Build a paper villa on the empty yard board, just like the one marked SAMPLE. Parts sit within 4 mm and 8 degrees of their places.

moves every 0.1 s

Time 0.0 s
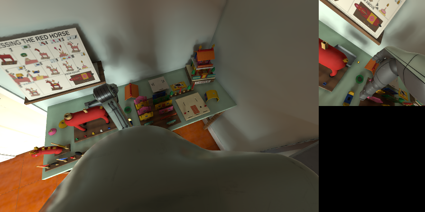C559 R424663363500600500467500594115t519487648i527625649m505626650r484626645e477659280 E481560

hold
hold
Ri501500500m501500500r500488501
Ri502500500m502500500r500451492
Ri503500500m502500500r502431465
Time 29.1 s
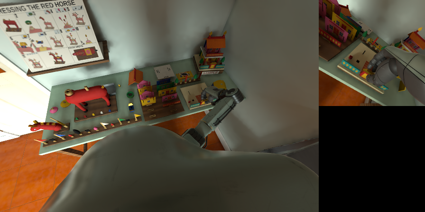C559 R584690382496600504470495595019t519537649i531575650m508575650r486549577e538645294 E481560

R502475500t500499500i500501500m500501500r500499503
R514467501500501500500m500502500
R526464501500502500500r500500501
R529473501500502500500
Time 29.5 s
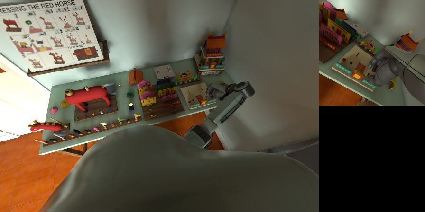C559 R592675383497600505472495596021t519536649i531576650m508576650r486548579e543641297 E481560

R525484500500502500500
R514492500
hold
hold
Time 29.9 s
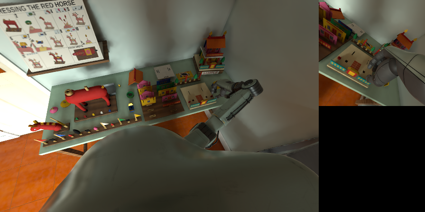C559 R597673383497600504473495596021t519536649i531576650m508577650r486548580e548637299 E481560

hold
B501500500
B506500503
B517500508
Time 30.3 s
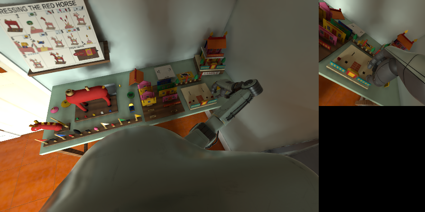C559 R597672383497600505473495596021t519536649i531576650m508577650r486548580e548637299 E481560

B529500513
B539500516
B547501519
B553501523
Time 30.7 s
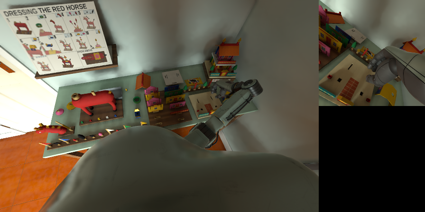C559 R597673383497600505473495596021t519536649i531576650m508577650r486548580e549637295 E481560

R499500501 B555501524
R499500501 B555501525
B551501524
B546501521
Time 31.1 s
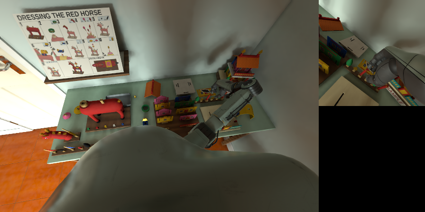C560 R597673383497600504473495596021t519536649i531576650m508577650r486548580e549637295 E481560

B537500517
R501499498 B527500512
B515500508
B508500500
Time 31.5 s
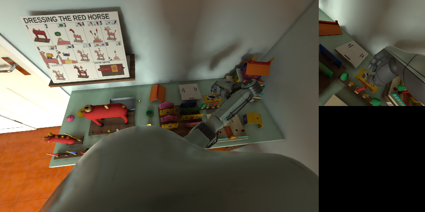C560 R597673383497600504473495596021t519536649i531576650m508577650r486548580e548637298 E481560

B513500488
B525499475
R500501502 B530499468
B525499474
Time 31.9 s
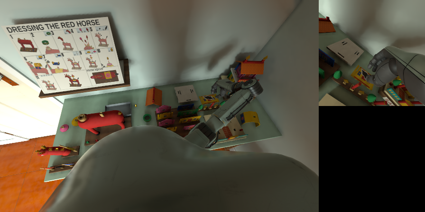C560 R597673382497600504473495596021t519536649i531576650m508577650r486548580e548637296 E481560

B512500488
R500497496
hold
hold
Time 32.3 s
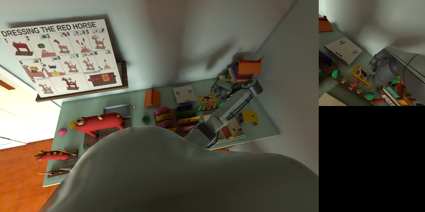C559 R597672383497600505473495596021t519536649i531576650m508577650r486548580e547637300 E481560

R499502503
hold
hold
hold
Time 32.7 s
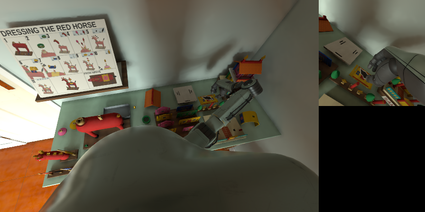C559 R597673383497600504473495596021t519536649i531576650m508577650r486548580e547637299 E481560

hold
hold
R512500499500501500500
R525500497
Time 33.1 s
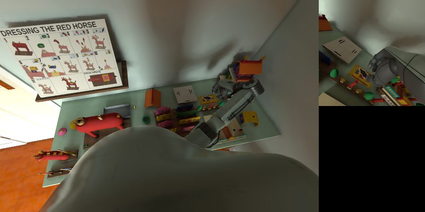C559 R601673382497600504474495596021t519536649i531576650m508577650r486548580e549636299 E481560

R538500496501502500500
R545501496501503499500
R546502496501503499500
R543504496502503499500
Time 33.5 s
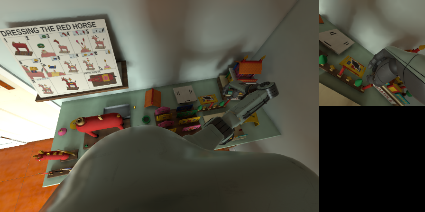C559 R619674381497600506478494597021t519536649i531576650m508577650r486548580e560625300 E481560

R533508496501503499500
R522514498
R511513500
hold
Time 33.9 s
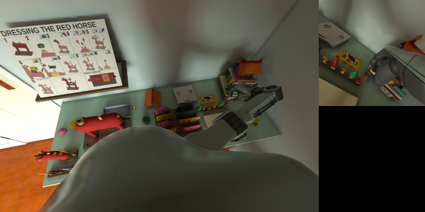C559 R627679380497600506480493598021t519536649i531576650m508577650r486548580e568614302 E481560

hold
hold
R500501499501500499500
R501508498
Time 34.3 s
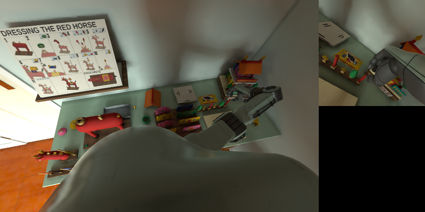C559 R628679380499600507479493598021t519536649i531576650m508577650r486548580e568615301 E481560

R501516497t500502500i500497500m500498500
R501519498500500499500t500505500i500494500m500494500
R500517499t500505500i500494500
R500510500t500505500i499493500m500494500
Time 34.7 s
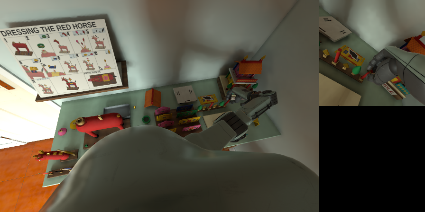C559 R628687379499600507479493598011t520541649i531570650m508571650r486548580e568615301 E481560

Rt500504500i499493500m500494500
Rt500504500i500493500m500494500
Rt500505500i500495499m500494499
Rt500503499i500498499m500498499
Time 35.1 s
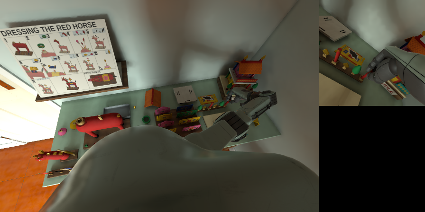C559 R628687380500600507479493598003t520543649i531564651m508566651r486548580e569614302 E481560

Rt501508497i499497498m500497497r500500498
Rt501512496i499496498m499495497r500500496
Rt501511496i499495498
R499497500m500494497r500500496
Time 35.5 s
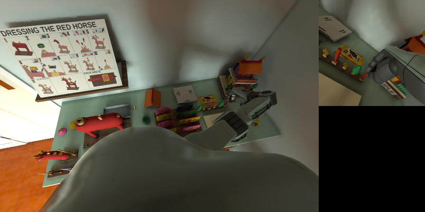C559 R628687379500600507479493598000t520546648i531563650m508566650r486548576e569614301 E481560

R499487499r500500497
R500477495t500509497m500493497r500500497
R501478480r500501497
R501485464500500501500
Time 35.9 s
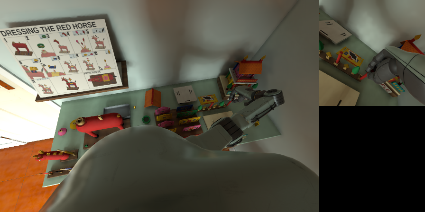C559 R628679374500600507479493598000t520546648i531562649m508566650r486549572e566620298 E481560

R502491453r500501497
R503495448501500501500
R502499445r500501497
R502501444
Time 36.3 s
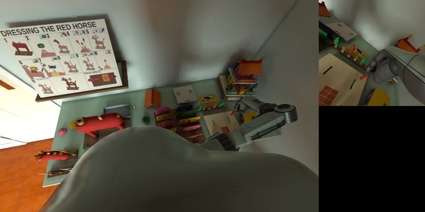C559 R629676351500600509480491598000t520546648i531562649m508566650r486550568e563631285 E481560

R503503445500500502500
R503505446r500501499
R502510455
R501515470
